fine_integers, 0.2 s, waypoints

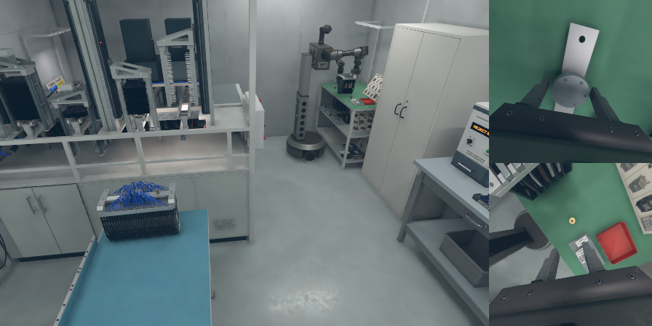R 474 -177 266, 5 14 -99, 95 -31 0, 45. L 526 394 30, 0 0 -100, 0 -100 0, 77. Base. Camera -1267 -3737 1252, 8 86 -51, 99 -10 -1
47406,-17713,26613,-24748,-17888,-1819,4492,52626,39397,3040,-31405,-7,-16,7700,0,0,0

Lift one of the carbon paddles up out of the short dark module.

46727,-17197,28826,-23393,-16894,-4409,4172,52533,39312,3219,-31395,-15,-40,7700,15,-1,2
